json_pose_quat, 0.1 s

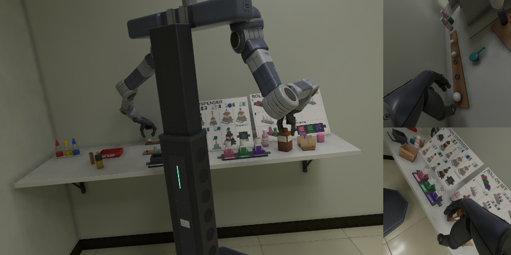R 304 -274 141, 0 0 -100, 49 87 0, 49, tips 15 15 124, 24 79 126, 7 79 125, -10 40 66, -22 39 59. L 309 642 62, 15 22 -97, -84 54 -1, 40, tips 15 -19 124, 24 -74 126, 6 -74 125, -10 -40 66, -21 -39 60. Base. Camera -987 -716 532, 77 59 -24, 58 -80 -12
{"right": {"position": [0.304, -0.274, 0.141], "rotation": [0.000, 0.254, 0.967, 0.001], "gripper": 0.049, "thumb": [0.015, 0.015, 0.124], "index": [0.024, 0.079, 0.126], "middle": [0.007, 0.079, 0.125], "ring": [-0.010, 0.040, 0.066], "little": [-0.022, 0.039, 0.059]}, "left": {"position": [0.309, 0.642, 0.062], "rotation": [0.118, -0.473, 0.871, 0.060], "gripper": 0.040, "thumb": [0.015, -0.019, 0.124], "index": [0.024, -0.074, 0.126], "middle": [0.006, -0.074, 0.125], "ring": [-0.010, -0.040, 0.066], "little": [-0.021, -0.039, 0.060]}, "base": [0.000, 0.000, 0.000]}

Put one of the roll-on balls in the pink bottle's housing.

{"right": {"index": [0.024, 0.078, 0.126], "ring": [-0.010, 0.040, 0.065], "little": [-0.021, 0.039, 0.059]}, "left": {"position": [0.310, 0.640, 0.062], "rotation": [0.118, -0.472, 0.871, 0.060], "gripper": 0.041, "ring": [-0.010, -0.041, 0.066]}}
